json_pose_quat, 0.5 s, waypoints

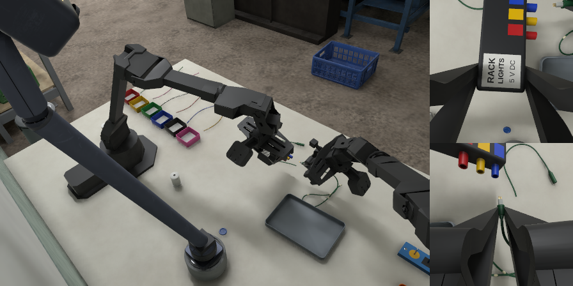R 358 -33 81, 8 64 -76, 99 4 14, 6. L 282 45 118, 17 9 -98, -1 -100 -9, 43. Camera -201 -368 789, 44 58 -69, 72 -68 -11
{"right": {"position": [0.358, -0.033, 0.081], "rotation": [0.199, -0.634, -0.692, -0.281], "gripper": 0.006}, "left": {"position": [0.282, 0.045, 0.118], "rotation": [0.046, -0.995, 0.010, -0.084], "gripper": 0.043}}

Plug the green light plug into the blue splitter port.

{"right": {"position": [0.345, -0.020, 0.082], "rotation": [0.201, -0.639, -0.687, -0.283], "gripper": 0.000}, "left": {"position": [0.273, 0.045, 0.118], "rotation": [0.047, -0.996, -0.003, -0.072], "gripper": 0.033}}
